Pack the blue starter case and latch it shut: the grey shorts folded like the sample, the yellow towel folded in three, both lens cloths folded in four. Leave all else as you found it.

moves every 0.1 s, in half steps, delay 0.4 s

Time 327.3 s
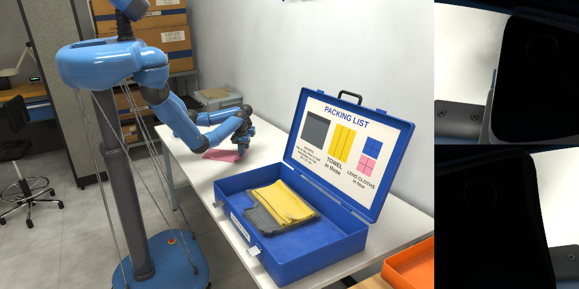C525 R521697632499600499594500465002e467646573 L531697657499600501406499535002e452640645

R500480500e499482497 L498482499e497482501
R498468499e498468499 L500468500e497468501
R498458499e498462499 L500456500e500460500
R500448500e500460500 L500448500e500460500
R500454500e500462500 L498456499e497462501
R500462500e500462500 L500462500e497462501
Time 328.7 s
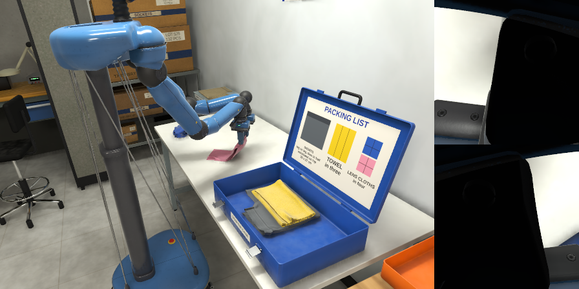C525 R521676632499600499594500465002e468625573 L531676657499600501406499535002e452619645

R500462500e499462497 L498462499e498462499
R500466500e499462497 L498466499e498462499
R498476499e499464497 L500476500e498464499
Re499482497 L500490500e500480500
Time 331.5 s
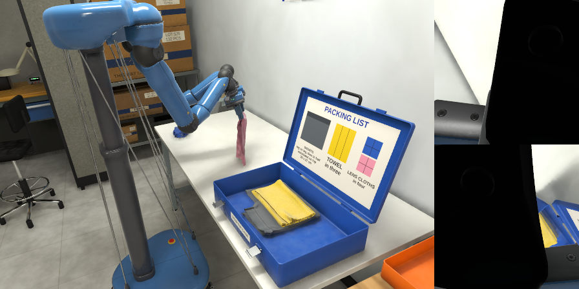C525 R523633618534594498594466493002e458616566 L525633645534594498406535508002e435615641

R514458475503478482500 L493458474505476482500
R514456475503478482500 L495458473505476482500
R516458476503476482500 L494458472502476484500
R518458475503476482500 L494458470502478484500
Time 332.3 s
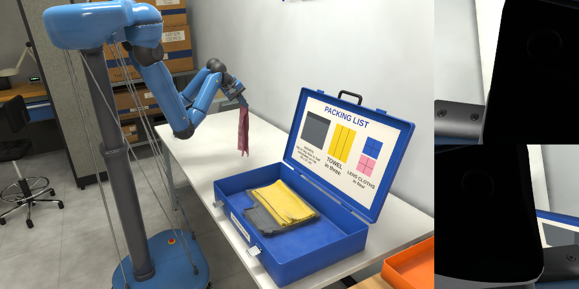C525 R529615608555582515580443519002e454619558 L523615635555582514420557481002e429617634

R505486491500494494500 L497488490502492494500
R503494499
L500498500
hold
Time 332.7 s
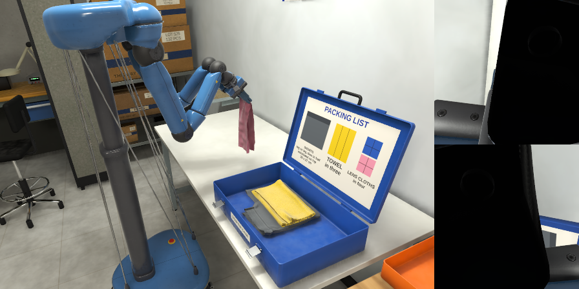C525 R532607603561575526569434529002e453621553 L522607629561575525431566471002e429617629

hold
hold
hold
hold
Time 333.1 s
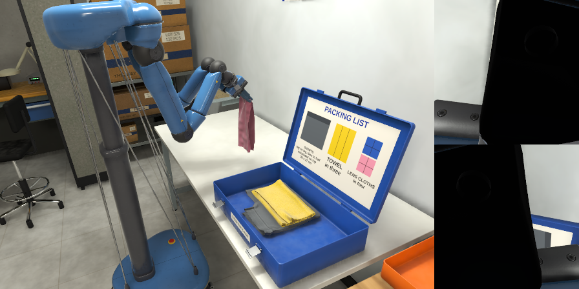C525 R533606603562574527568433530002e453621553 L522606628562574527432567470002e429617628

hold
hold
hold
hold
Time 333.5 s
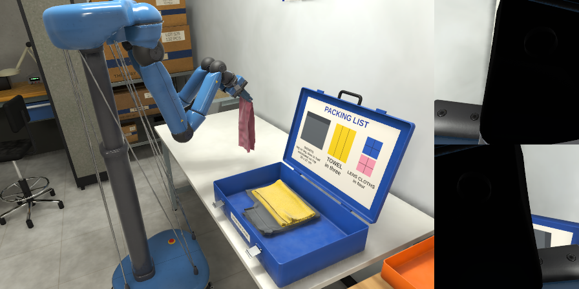C525 R533606603562574527568433529002e453621553 L522606628562574527432567470002e429617628

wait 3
B500497500
B500493500
B499488500
B499484500
B499479499
B499475499
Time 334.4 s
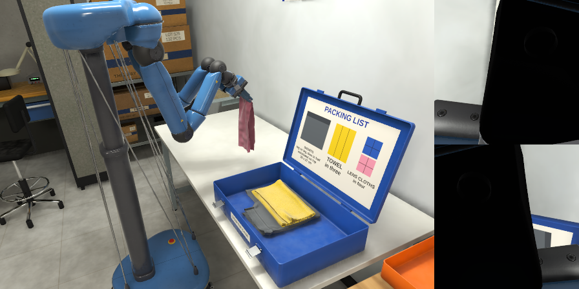C525 R533606603562574527568433529002e453621552 L522606628562574527432567470002e429617628

B498470500
B498466500
B498463499
B498460499
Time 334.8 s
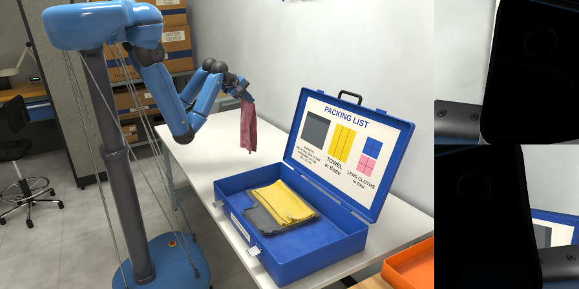C525 R535606595562574526568433529002e457621543 L524606620562574526432567470002e432617618

B497456499
B497453499
B497451499
B498448499
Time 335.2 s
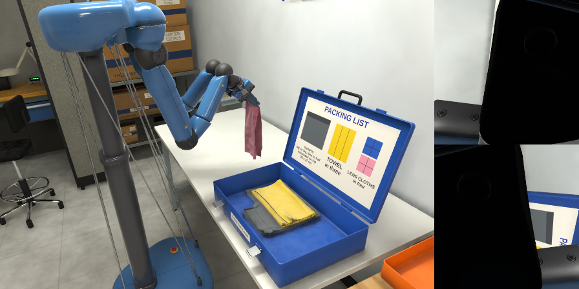C525 R540606582562574526568433529002e460621532 L529606607562574526432567470002e436617607

R501500498500498500500 B497446499
B497445499
B497443499
B497442499
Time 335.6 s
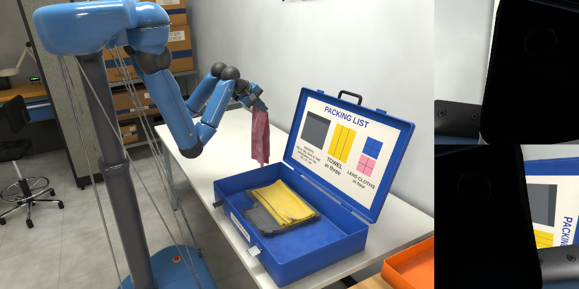C525 R547606559562574526568433529002e468621506 L536606584562574526432567471002e444617582

B497442499
B497442499
B497442499
B497442499
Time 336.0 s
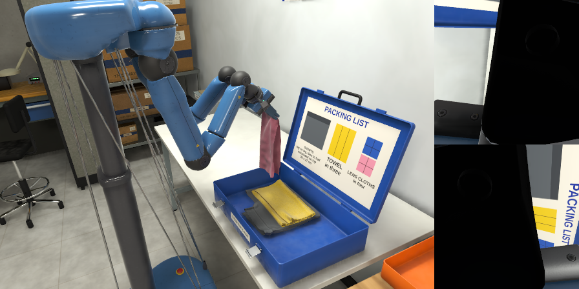C525 R555606535562574527568433529002e476621482 L544606560562574526432567471002e452617558

B497443499
B497445499
B497447499
B497449499
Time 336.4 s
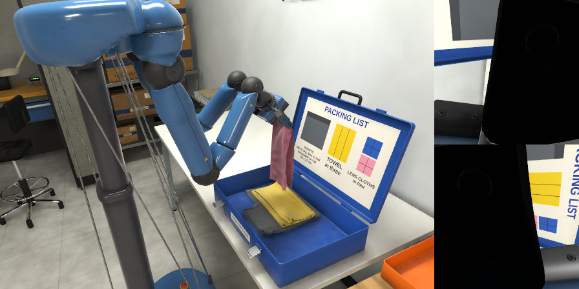C525 R562606513562574526568433529002e482621463 L551606538562574526432567471002e458617539

B497451499
B497453500
B498457500
B498460499
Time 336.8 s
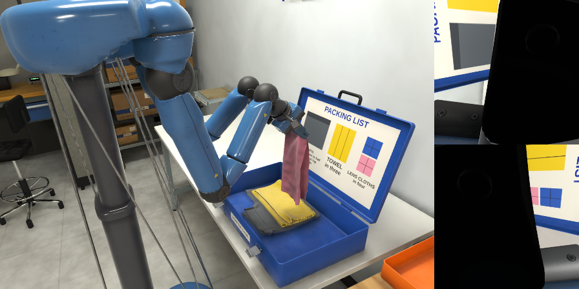C525 R570607486562574526568433529002e491621434 L560606511562574526432567471002e467617510

B498464499
B498468499
B498472499
B499476500
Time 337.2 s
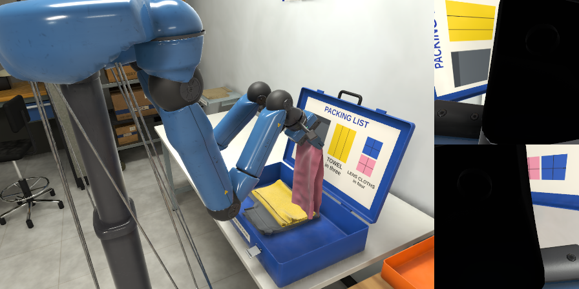C525 R576606468562574526568433529002e495621419 L565606494562574526432567471002e472617496

B499480500
B499484500
B499489500
B500494500
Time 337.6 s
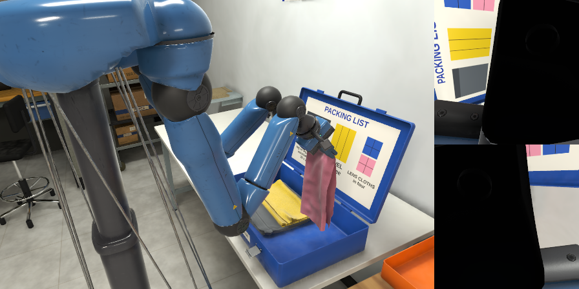C525 R580607452562574526568433529002e500621403 L570606478562574526431567472002e477617479

hold
hold
hold
hold
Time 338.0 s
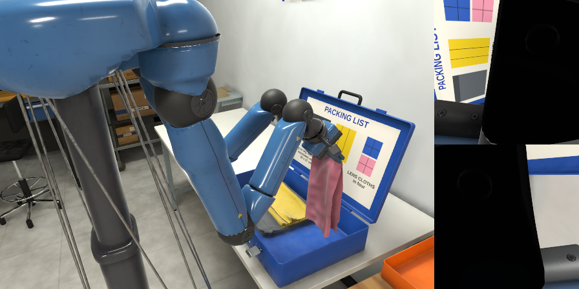C525 R582607446562574526568433529002e502621398 L572606472562574526431567472002e479617474

hold
hold
hold
hold
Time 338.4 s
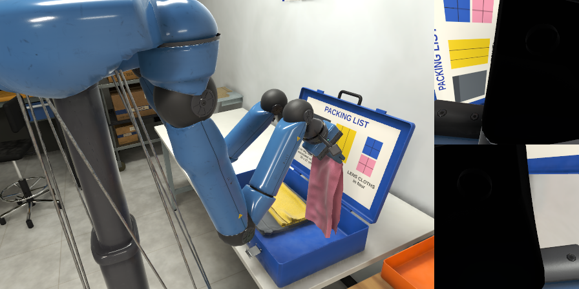C525 R582606447562574526568433529002e502621398 L572606473562574525432567471002e479617474

hold
hold
hold
hold
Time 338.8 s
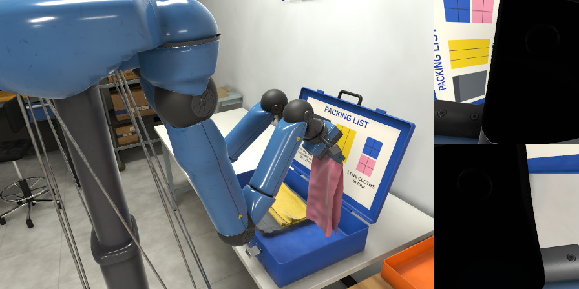C525 R582606446562574526568433529002e502621398 L572606472562574526431567472002e479617474

hold
hold
hold
hold
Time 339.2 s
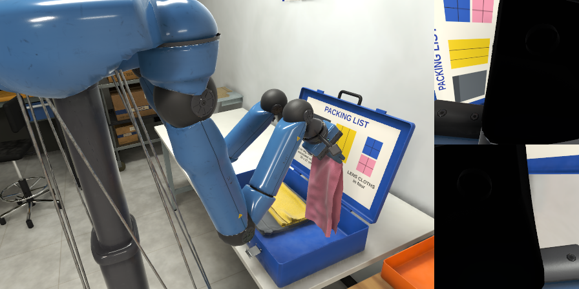C525 R582606447562574526568433529002e502621398 L572606472562574525431567471002e479617474

hold
R501502503 L501502503
R502506507499500502500 L502506507499500502500
R506514513499500504500 L504514512499500504500
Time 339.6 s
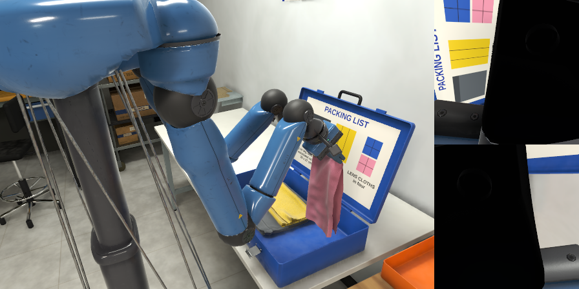C525 R582606447562574526568433529002e502621398 L572606472562574525431567472002e479617474

R508520520499500504500 L508520518499500504500
R506524524498498506500 L509526522498498506500
R506528524498498506500 L506530524498498506500
R507530522498500506500 L505532521496500505500
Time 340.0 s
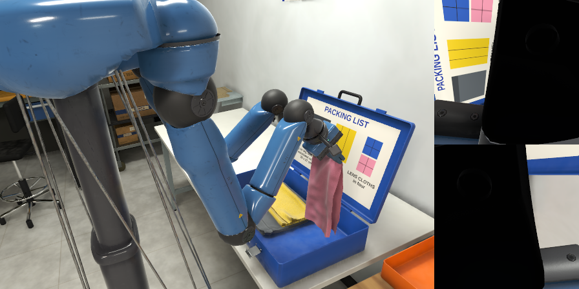C525 R583608448561575526569434529002e502620398 L572607473561575525431566471002e479617474

R504530518498500506500 L504530518496500505500
R503530516498500506500 L501530515498500506500
R502532513497500508500 L502532513497498508500
R500532511497498508500 L501532509497498508500
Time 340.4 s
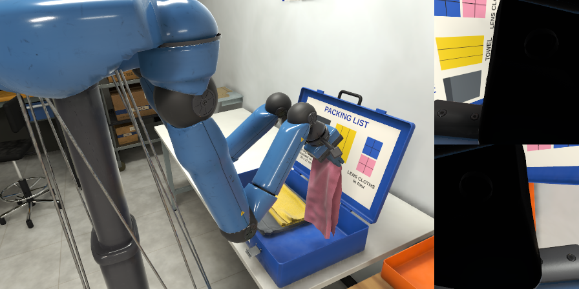C525 R584614453558578525572437530002e503620400 L574614478558578524428563470002e479617477

R500532506498498506500 L501532504498500506500
R499534502496500505500 L499532502498500506500
R496534499495500507500 L496534501497500508500
R492536497497500509500 L492536497495500509500
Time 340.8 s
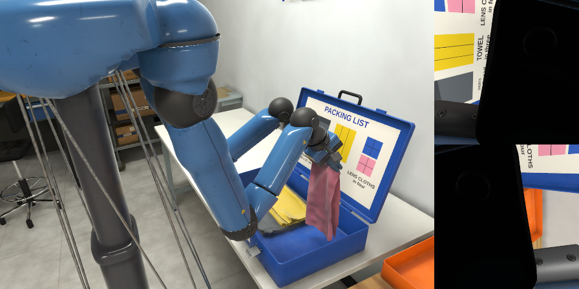C525 R585621456554581523575442532002e504620401 L574621481554581523426558468002e477618479

R491536497497500509500 L491538497495500509500
R491538497497500508500 L491538497497500508500
R489536496497500508500 L489536496497500508500
R487532493497500509500 L487532493497500509500
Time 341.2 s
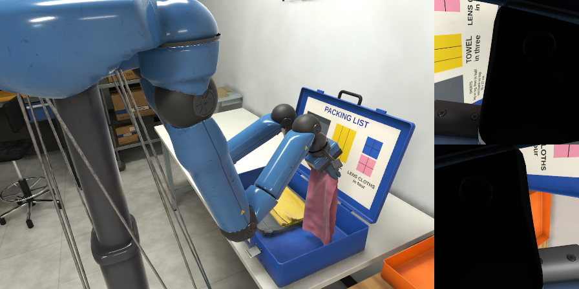C525 R585630457549585521578447534002e503620400 L574630482549585521422553466002e476618480

R486528493497500508500 L486528493497500509500
R481524493498500506500 L482524491497500508500
R476520491498500506500 L476522489498500506500
R471518487498500506500 L471518487497500503500
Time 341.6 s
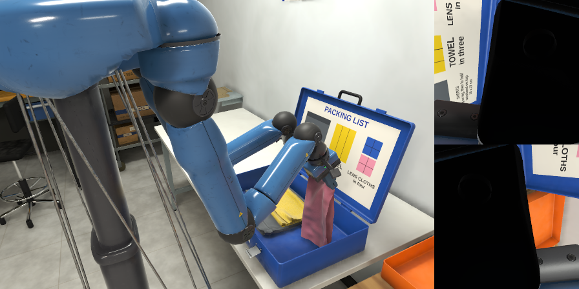C525 R583637456544588519581452535002e502620399 L572637481544588519419548465002e474619480

R467518486498500506500 L466516488497500503500
R465518485496500505500 L466516488498500506500
R467516486496500505500 L467516486498500506500
R469518487498500506500 L469518487498500506500
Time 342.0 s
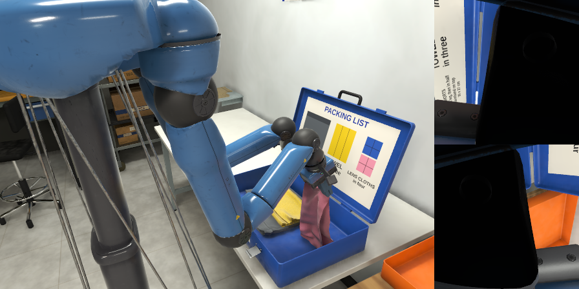C525 R578642454539590517583457535002e499621397 L568642479539590517417543464002e472620480

R471518487 L471520487498500506500
R471520487499500504500 L471520487498500506500
R470520489498500506500 L471518487499500504500
R470520489498500506500 L471520487499500504500
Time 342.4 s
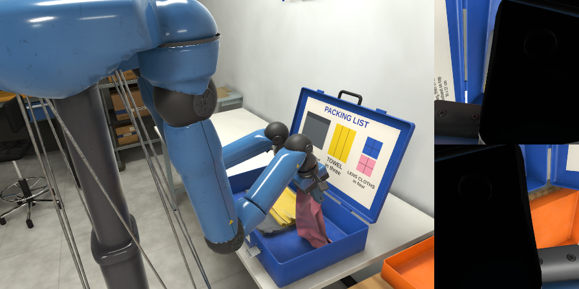C525 R570647450536592515585461536002e494623393 L559647475536592515415539463002e465622480

R472518488498500506500 L471520487498500506500
R472520488498500506500 L472520488498500506500
R472520488498500506500 L472520488496500505500
R472522488498500506500 L472522488496500505500
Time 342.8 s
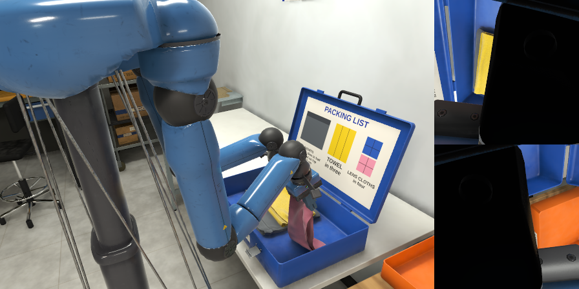C525 R563651448533594514586465537002e489623389 L553651473533593514414536463002e460623481

R472522488498498506500 L472522490498500506500
R472522488496498505500 L472522488498500506500
R472522488496500505500 L472524488498500506500
R472524488498500506500 L472524488497500508500
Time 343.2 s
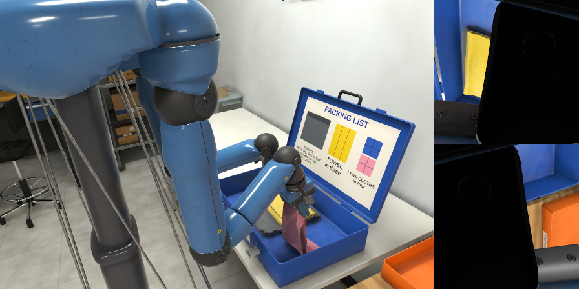C525 R558655445529595513587468537002e486624386 L547655470530595512413532462002e457623481

R474524489498500506500 L474522489497500508500
R474524489498500506500 L474524491498500506500
R474524489498500506500 L474524491496500505500
R476520491498500506500 L476520489496500505500
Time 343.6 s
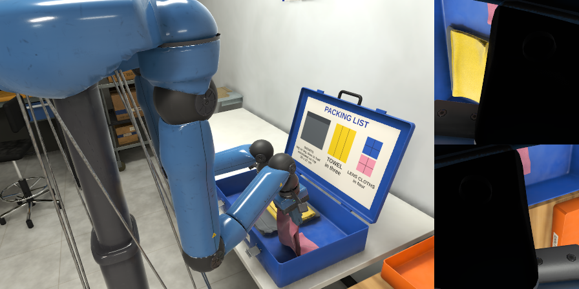C525 R552660443525596511588473538002e482624383 L541660468526596511412528462002e452624482

R479518493498500506500 L480518491499500504500
R485512495 L487514495499500504500
R492508497499500502500 L492508497
hold
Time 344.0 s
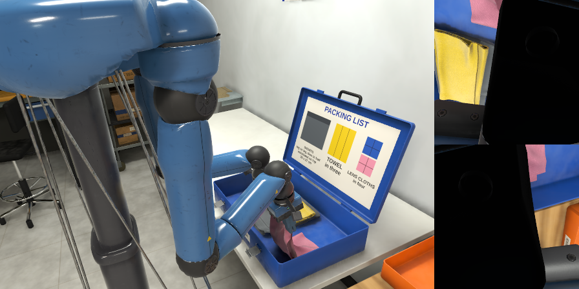C525 R547666440521597509589477539002e479624379 L536666465521597509411523461002e449624483

hold
hold
hold
hold
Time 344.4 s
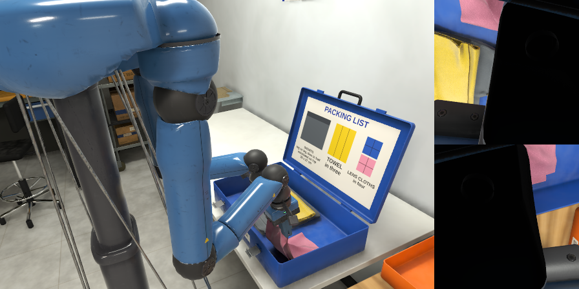C525 R544668439519598508590479539002e478624378 L533668464519598508410521461002e447624484

hold
R497500497 L496500499
R493500495499500502500 L494500498
R489500494499500504500 L489500494499500504500
R484498492499500504500 L484500492
R480498491499500504500 L480500491498500506500
R478500490498500506500 L477500487498500506500
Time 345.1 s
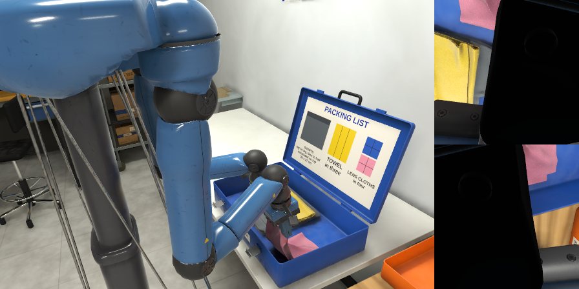C525 R543668439519598508590479539002e477624377 L533668464519598508410521461002e447624484

R478500490498500506500 L479498488498500506500
R482500491499500504500 L484498492
R487500493499500504500 L489500494499500504500
R493500495 L493500495
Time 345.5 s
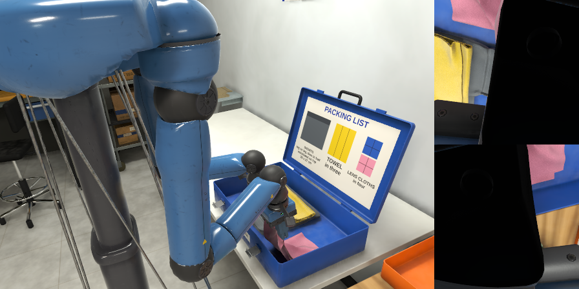C525 R539668437515599507590483539002e476623376 L528668462515599507410517461002e445624484

L496500499
hold
hold
hold
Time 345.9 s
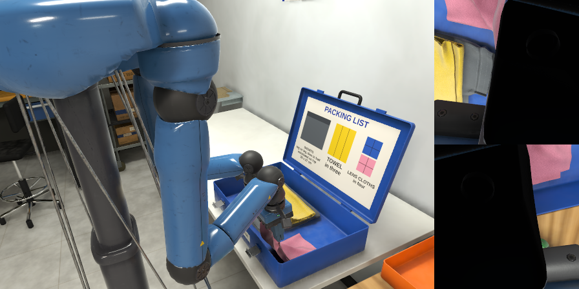C525 R536668435513599506591486539002e474623374 L526668460513599506409514461002e444624484

R502498501 L502500501
R506500502 L506500502
R513502505 L514500503
R519502507499502502500 L520502505499500502500
R521504506 L523504508
R523504506497500501500 L523506508499500502500
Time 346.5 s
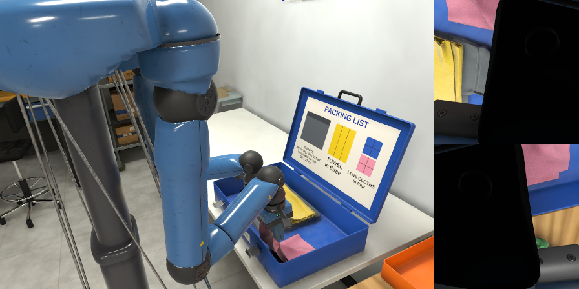C525 R537668435513599506591486539002e475623374 L526668460513599506409514461002e444624484

R523506508 L523506506
R523506508 L521506507
R521508507499500502500 L519508507499500502500
R519510507 L519510507
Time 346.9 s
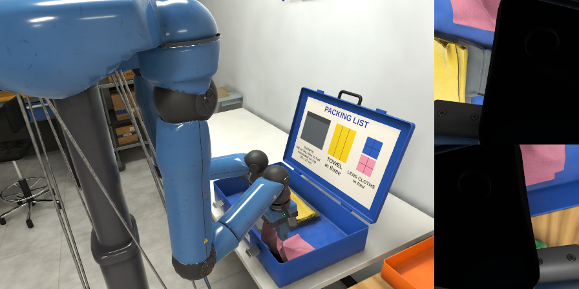C525 R541669436512599505591487539002e477623377 L530669462512599505409513461002e447624483

R517514506499500502500 L519514507499500502500
R517516506 L519516507
R518518509499500502500 L517518506499500502500
R516520508 L514520507
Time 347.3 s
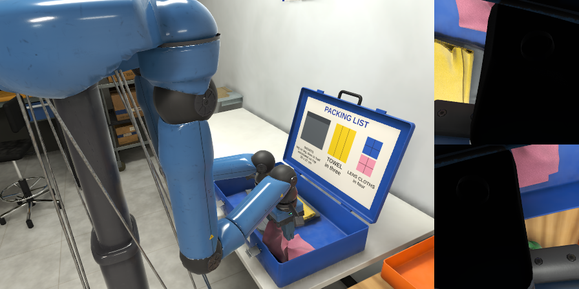C525 R546671438511599504591488539002e482624382 L535671463511599505409512460002e453624482

R517520506499500502500 L516520508
R515520505 L517518506499500502500
R515520505 L517518506
R517518506499500502500 L517520506499500502500
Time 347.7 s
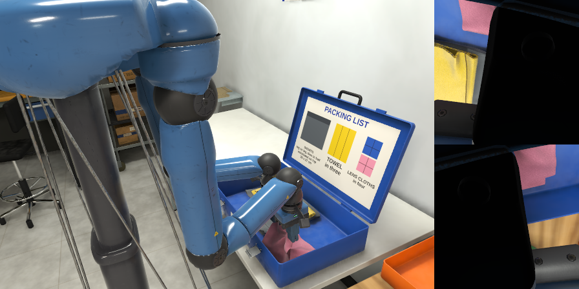C525 R550675440509599504592490539002e485624385 L539676465509599504409510460002e456623481

R517518506 L517518506
R517518506 L517518506
R516518508499500502500 L514518507499500502500
R516516508 L514516507
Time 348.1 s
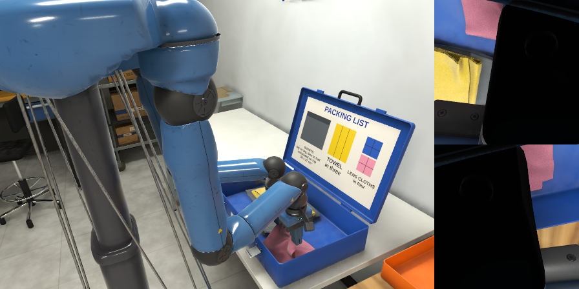C525 R553679441508600503592491539002e487624387 L542679466508600504409509460002e459623481

R517516506 L517516506499500502500
R515518505499500502500 L517518506
R517518506 L517518506
R517518506499500502500 L517518506499500502500
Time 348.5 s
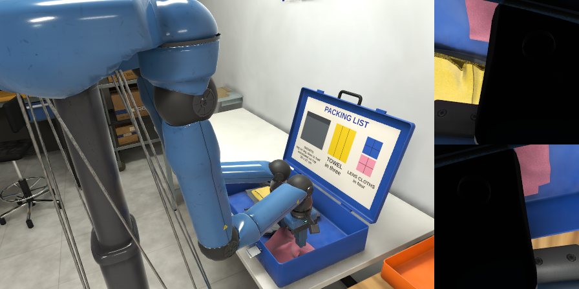C525 R558684443507600503592493539002e492623391 L546684468507600503408507460002e464622481

R515518505 L517516506
R517516506 L516518508499500502500
R517518506499500502500 L516518508497500501500
R516518508 L517516506
